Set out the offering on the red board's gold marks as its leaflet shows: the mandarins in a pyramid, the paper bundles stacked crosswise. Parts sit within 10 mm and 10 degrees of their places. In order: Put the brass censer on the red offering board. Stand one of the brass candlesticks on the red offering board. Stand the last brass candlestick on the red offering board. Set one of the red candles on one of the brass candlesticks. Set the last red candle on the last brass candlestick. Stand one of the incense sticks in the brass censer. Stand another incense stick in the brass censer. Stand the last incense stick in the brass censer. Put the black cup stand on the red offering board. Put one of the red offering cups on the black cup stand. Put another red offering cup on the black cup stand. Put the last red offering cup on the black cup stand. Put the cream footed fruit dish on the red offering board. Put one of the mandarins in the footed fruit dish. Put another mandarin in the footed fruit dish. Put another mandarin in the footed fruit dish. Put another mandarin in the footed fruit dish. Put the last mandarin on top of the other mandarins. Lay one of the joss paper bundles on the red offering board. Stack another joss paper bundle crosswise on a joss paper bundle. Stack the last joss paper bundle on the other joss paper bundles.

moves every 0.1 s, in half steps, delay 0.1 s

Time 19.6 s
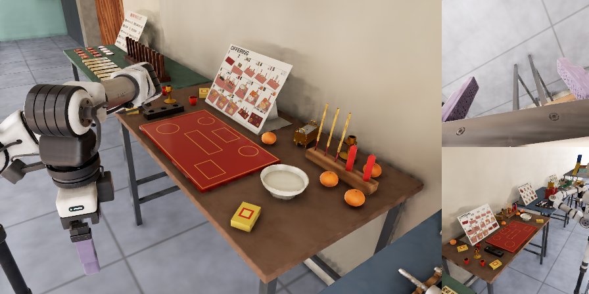C529 R445597350500600500472500596110e450561438

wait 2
R500502500e501498502
Re501494502
Re503490503
Re503486503
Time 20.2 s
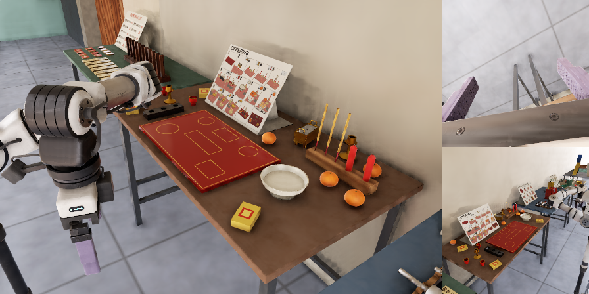C529 R445597350500600500473500596110e450560438

Re503484503
Re503484503
Re504480505
Re504478505
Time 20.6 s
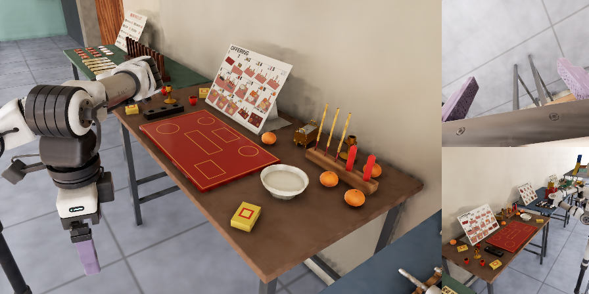C529 R446597350500600500473500596110e450557438

Re504478505
Re503478503
Re501478504
Re501482504
